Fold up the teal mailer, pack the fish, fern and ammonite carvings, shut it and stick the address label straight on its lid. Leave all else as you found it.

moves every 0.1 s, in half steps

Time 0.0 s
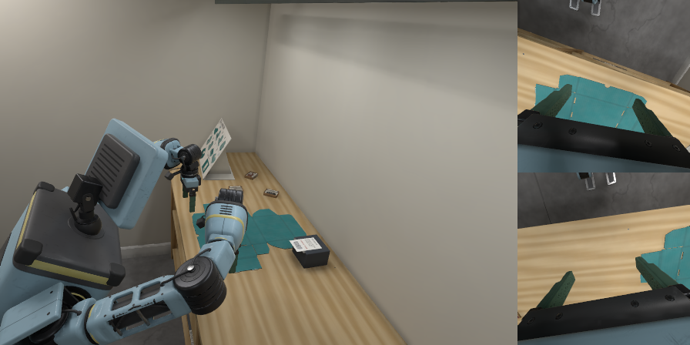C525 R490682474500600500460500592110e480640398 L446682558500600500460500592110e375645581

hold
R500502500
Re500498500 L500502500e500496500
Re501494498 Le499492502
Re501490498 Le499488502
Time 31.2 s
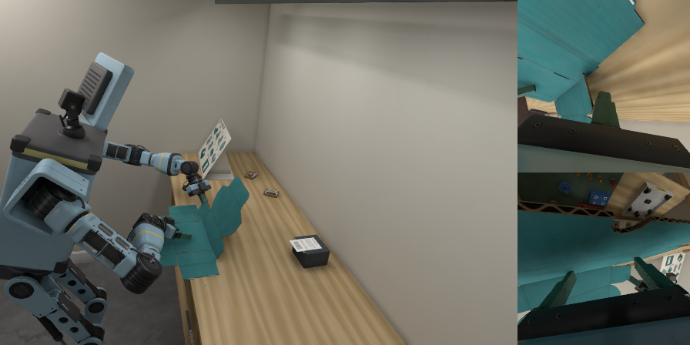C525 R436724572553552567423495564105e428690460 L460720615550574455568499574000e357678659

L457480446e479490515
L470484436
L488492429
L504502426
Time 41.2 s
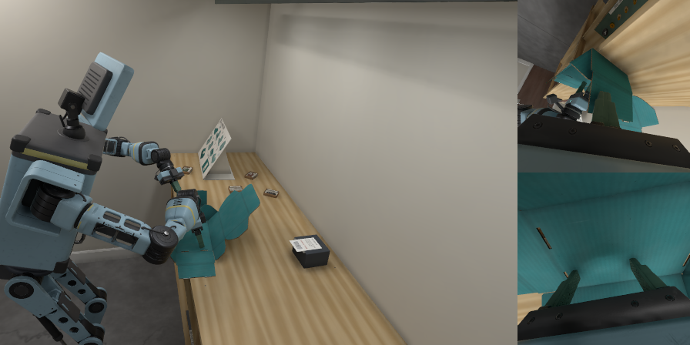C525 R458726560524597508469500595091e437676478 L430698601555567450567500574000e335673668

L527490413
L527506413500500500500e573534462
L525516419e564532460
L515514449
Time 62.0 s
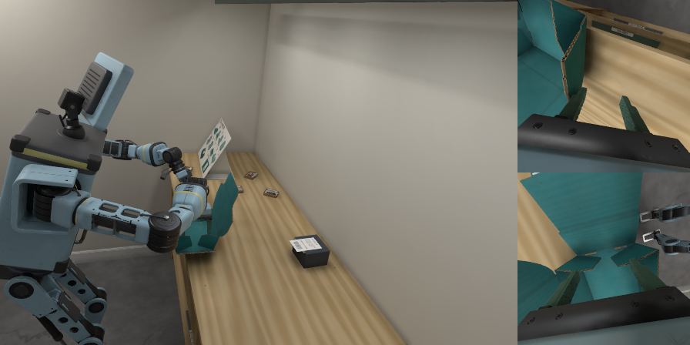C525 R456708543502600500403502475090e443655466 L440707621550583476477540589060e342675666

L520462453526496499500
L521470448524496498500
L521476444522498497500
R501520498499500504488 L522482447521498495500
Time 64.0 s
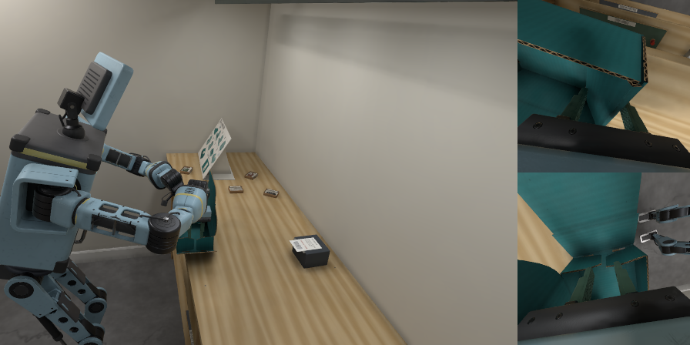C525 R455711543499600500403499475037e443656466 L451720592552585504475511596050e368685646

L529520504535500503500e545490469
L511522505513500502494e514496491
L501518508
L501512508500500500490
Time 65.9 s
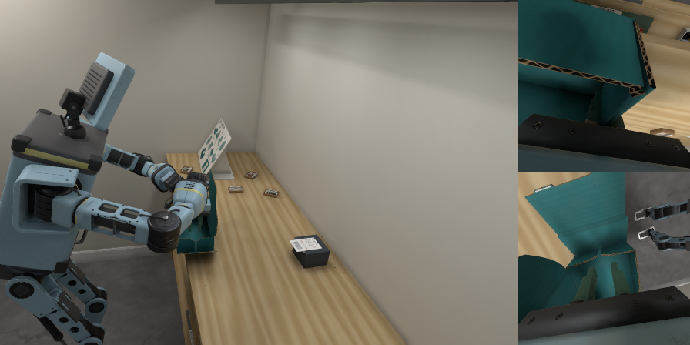C525 R454701540497600503402498481027e444653464 L452722597551585513475500597009e371684644

R500472456517542510500
R507490446522552514500
R508500442524556515500e471510404
R508500442524558515500
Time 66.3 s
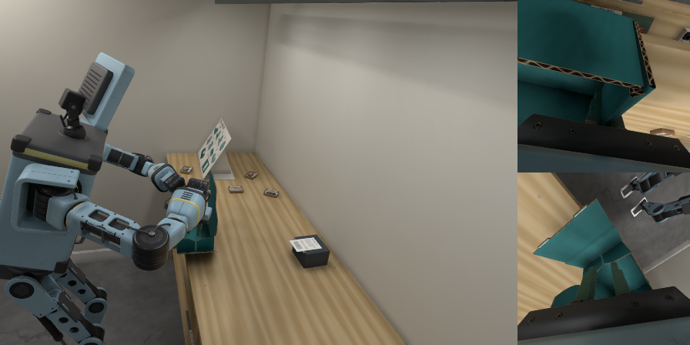C525 R456698529492598521402488518027e439654446 L452722596551585513475500597009e371684644

R508498442524556515500
R509500440524556515500
R512500439523558512500
R512502439525558513500
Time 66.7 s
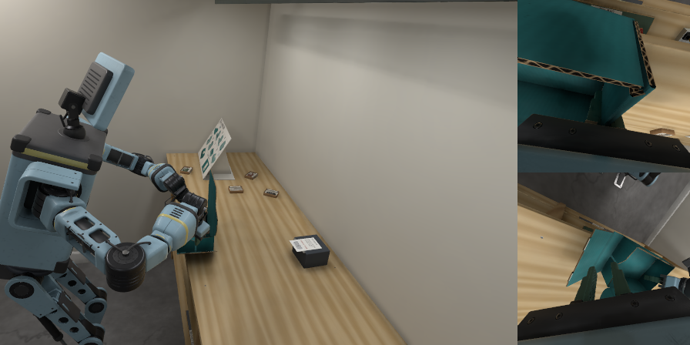C525 R458697516496591541420473554027e429656426 L452722596551585513475500597009e371684644

R515510442524556515500
R521520444524556515500
R531534448523556512500
R537544450523556512500
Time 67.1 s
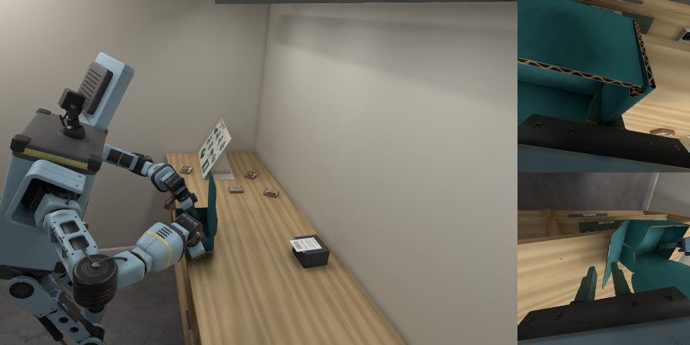C525 R463702505507583556452454575027e416655411 L452722596551585513475500597009e371684644

R537552453522556514500
R534556460522552514500
R518560489514532508500e489506492
R503558520504512501500
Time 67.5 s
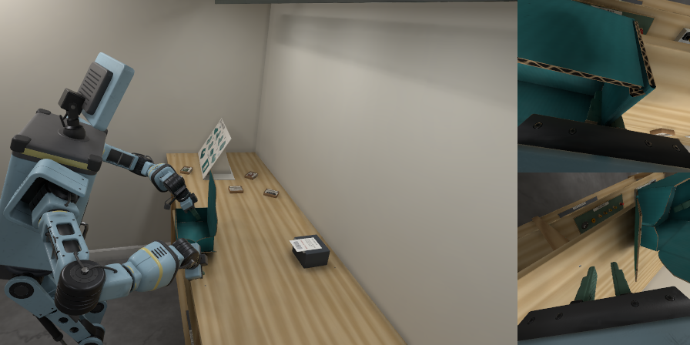C525 R469715499519576562480441578027e409656406 L452723596551585513475500597009e371684644

R491546546
R487534552500500500500
R490518535
R495506514
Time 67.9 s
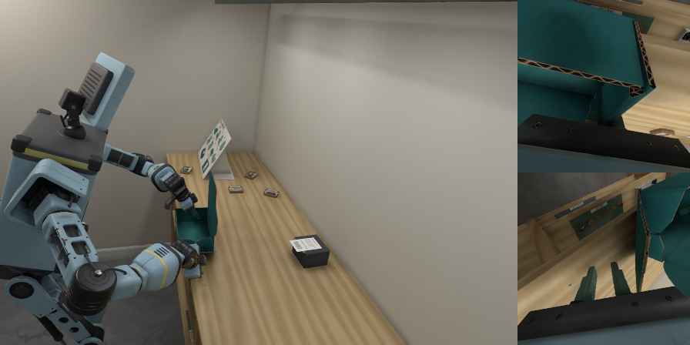C525 R467720508520576562480441578027e413661411 L452723596551585513475500597009e371684644

hold
hold
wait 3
R500500497
L498500499
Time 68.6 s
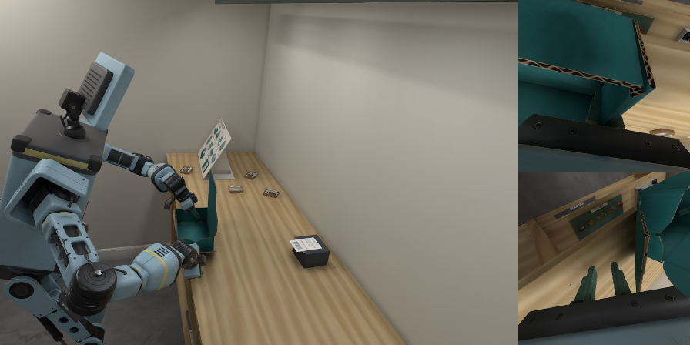C525 R467720508519576562480441579027e413661411 L452723596551585513475500597009e371684644

R498500499
hold
hold
R502464514488502493521
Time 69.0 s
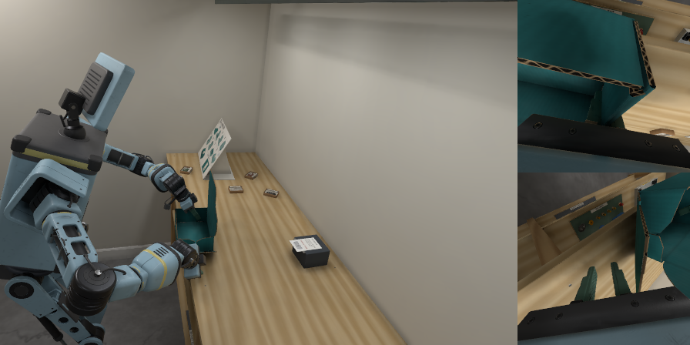C525 R466720507520577561480442579027e413661411 L452723596551585513475500597009e371684644

R503432527476506485533
R503426537474508481500
R499444539477506483500
R495456544479506485500 L500500500
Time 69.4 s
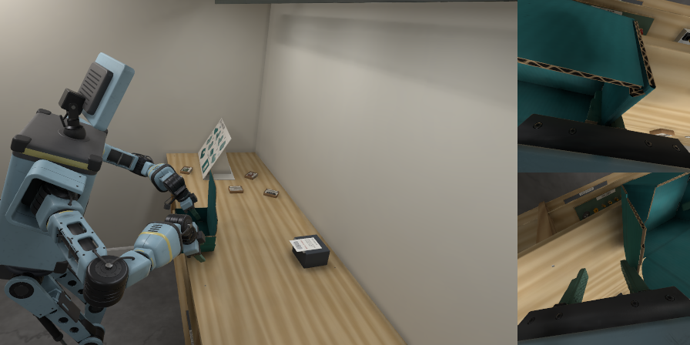C525 R467706515532583545477460589060e420660416 L452723596551585513475500597009e371684644

R493462550481504486500
R491468556481502486500e550502567
R490476557482502487500e550500571
R489484559485502489500e544504575
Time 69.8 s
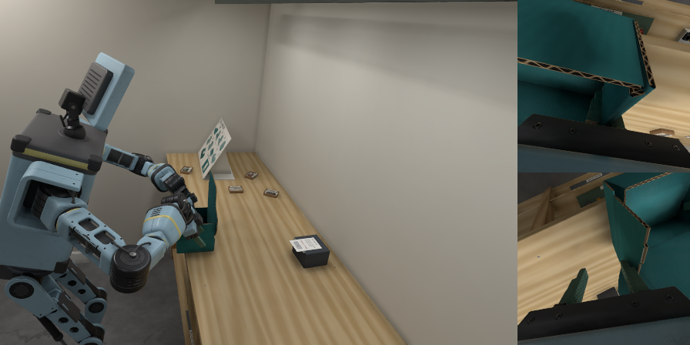C525 R465700527542585533476475594060e430660430 L452723596551585513475500597009e371684644

R488492561490502493500e537508574
R487500562e529510569
R485514561498500499500
R486528557
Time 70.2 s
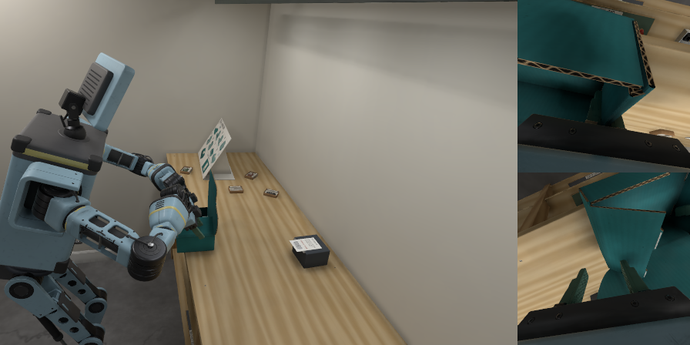C525 R462700538544585529476480595059e437663445 L452723597551585513475501597009e371684645

R486542549
R490556535
R493564520
R498566499
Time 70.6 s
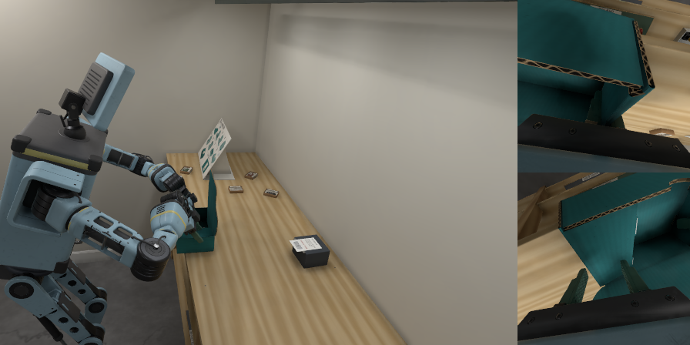C525 R460712546544585530476479595060e437669452 L452723597551585514475499597009e371684644

R505562486496500499500e489518492
R519542494479500492500e506502529
R530526510462500484488e520494571
R523520512469500488500e513498559
